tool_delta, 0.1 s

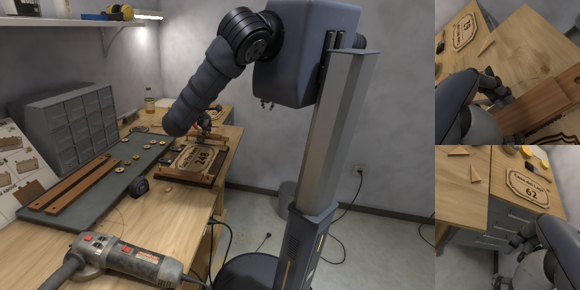R 309 423 1370, 0 100 0, -79 0 61, 18, tips 15 24 125, 15 69 126, 6 44 74, -9 40 66, -21 39 60. L -41 501 1133, 1 100 -1, -25 0 -97, 38, tips 15 -20 124, 24 -73 126, 6 -73 125, -10 -43 56, -22 -41 51. Base. Camera 586, 2 45 90, 100 -4 0

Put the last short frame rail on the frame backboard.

R500500500500500500501t500500500i500499500m500500500l500500499 L501501502500500500486t502473492i499515497m499514496r500500500l500500500 B500500500
